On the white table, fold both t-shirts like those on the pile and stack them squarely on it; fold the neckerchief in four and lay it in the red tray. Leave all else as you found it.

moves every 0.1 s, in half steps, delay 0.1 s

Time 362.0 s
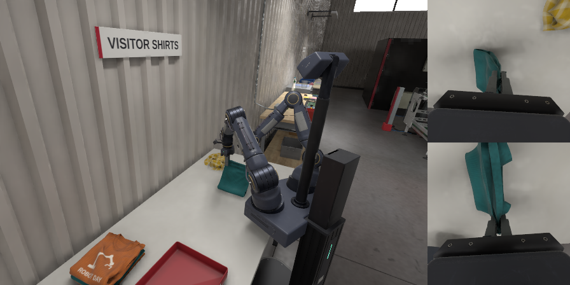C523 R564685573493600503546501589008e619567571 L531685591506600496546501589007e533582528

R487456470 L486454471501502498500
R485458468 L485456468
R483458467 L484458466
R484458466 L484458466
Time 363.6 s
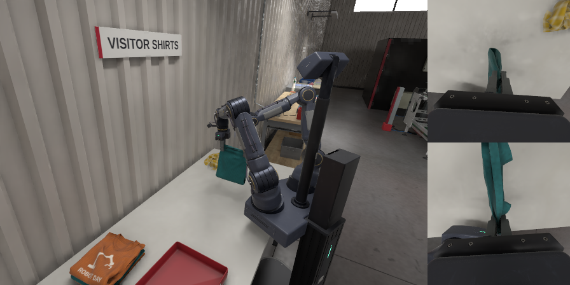C523 R555651556494600503546500589008e629560560 L522651574507600497547500588007e533566503

L501496498
hold
hold
hold
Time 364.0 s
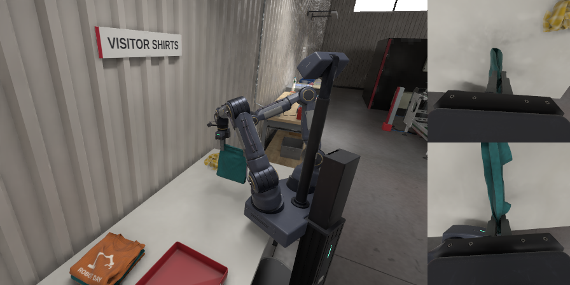C523 R555651556494600503546500589008e629560560 L522651574507600497547500588007e533566503

hold
hold
hold
R501498498
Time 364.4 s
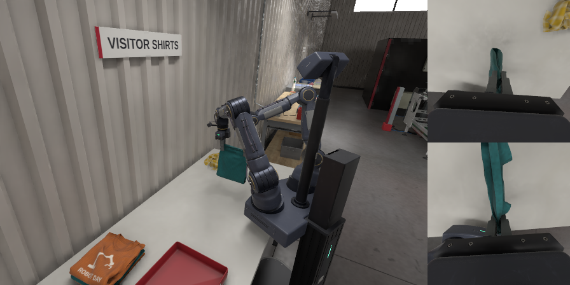C523 R555651556494600503546500589008e629560560 L522651574507600497547500588007e533566503

hold
R503498499 L501498498500498500500
R504498505501496498500 L500498500500494500500
R504498512501492498500 L499496502500490500500
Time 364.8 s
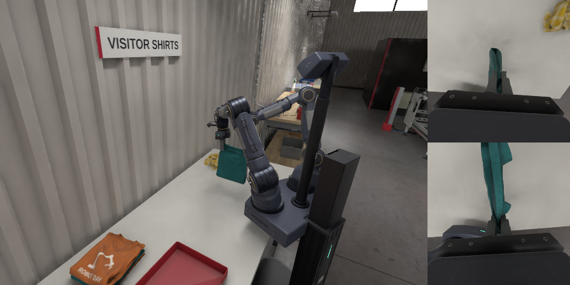C523 R555651557494600504544499590008e629560560 L522651574507600497544500590007e533566503

R507498519500486500500 L499496504500488500500
R508498524502482501500 L498496506502484501500
R508496532502480501500 L498498506502478501500
R509496537500476500500 L496496507500474500500
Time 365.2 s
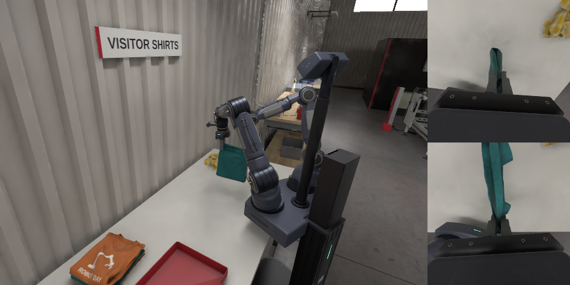C523 R556651562494600503534499594008e631560563 L521650575507600498534500594007e533566504

R508496542500472500500 L497496508500472500500
R508496546500470500500 L497496508500470500500
R508494546500470500500 L500496507500470500500
R508494546500468500500 L500494507500470500500
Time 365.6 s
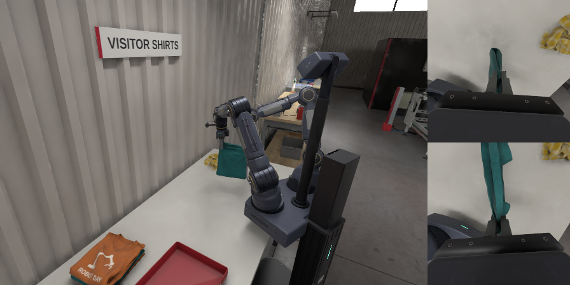C523 R557650572493600501513500599008e633561567 L520650577507600499513500599007e534566505

R504496544501470498500 L501494506500470500500
R504496544501470498500 L504496505500468500500
R504496544500468500500 L506496506500468500500
R504496544502468501500 L507494504502470501500
